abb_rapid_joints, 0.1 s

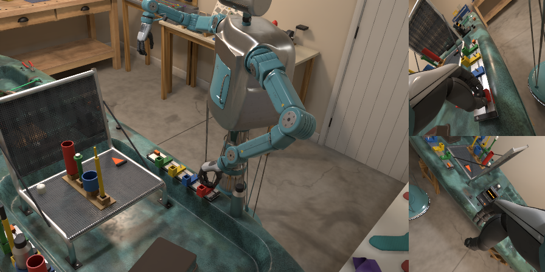R joints 18 71 5 104 85 -97 -25, 363 -459 308, -23 -20 -95, 73 61 -31, 44, tips 15 17 125, 23 76 125, 7 76 126. L joints -10 81 -48 118 17 -12 33, 239 321 29, -1 0 -100, -74 67 1, 20, tips 17 -28 124, 24 -61 125, 6 -64 125. Torso joints 466. Base. Camera 662 1452 1066, -27 -79 -55, -96 28 6
T_ROB_R: MoveAbsJ [18.0,71.3,4.6,104.2,85.0,-97.1,-24.6], vmax, fine, tool0;
T_ROB_R: g_MoveTo 43.7;
T_ROB_R: Set_thumb [15.1,17.4,124.5];
T_ROB_R: Set_index [23.4,76.1,125.2];
T_ROB_R: Set_middle [6.7,76.2,125.6];
T_ROB_L: MoveAbsJ [-10.1,81.3,-47.6,118.1,16.9,-11.6,32.7], vmax, fine, tool0;
T_ROB_L: g_MoveTo 19.5;
T_ROB_L: Set_thumb [16.7,-28.0,124.2];
T_ROB_L: Set_index [23.6,-61.2,124.9];
T_ROB_L: Set_middle [6.4,-63.8,125.4];
Set_torso [466.0];
Set_base [0.0,0.0,0.0];

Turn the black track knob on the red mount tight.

T_ROB_R: MoveAbsJ [18.1,71.3,4.5,104.1,85.0,-97.1,-24.7], vmax, fine, tool0;
T_ROB_R: g_MoveTo 43.6;
T_ROB_R: Set_thumb [15.2,17.4,124.5];
T_ROB_R: Set_index [23.4,76.3,125.2];
T_ROB_R: Set_middle [6.7,75.9,125.6];
T_ROB_L: MoveAbsJ [11.8,82.8,-69.6,116.1,40.6,-7.7,6.2], vmax, fine, tool0;
T_ROB_L: g_MoveTo 4.5;
T_ROB_L: Set_thumb [15.5,-40.9,121.2];
T_ROB_L: Set_index [22.8,-56.7,123.4];
T_ROB_L: Set_middle [6.3,-57.2,123.4];
Set_base [0.0,0.1,0.0];
